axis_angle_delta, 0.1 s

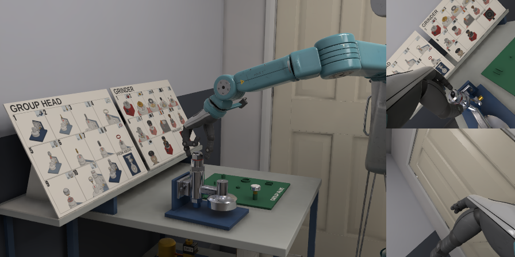R 311 -464 362, 94 33 -1, 32 -89 32, 96, tips 15 -12 123, 21 106 124, 4 106 125. L 452 598 182, -1 1 -100, -99 -16 0, 27, tips 16 -17 124, 15 -76 125, 7 -43 74. Base. Camera -304 1555 485, 62 -76 -19, -78 -63 1

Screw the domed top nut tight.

right position: 0.0 0.0 0.0
left position: -0.1 -0.1 -0.1; rotation: -0.02 -0.02 1.00 16.5; gripper: 2.7; thumb: 0.0 0.0 0.0; index: 0.0 0.1 0.0; middle: -0.1 0.0 -0.1
base: 0.0 0.0 0.0
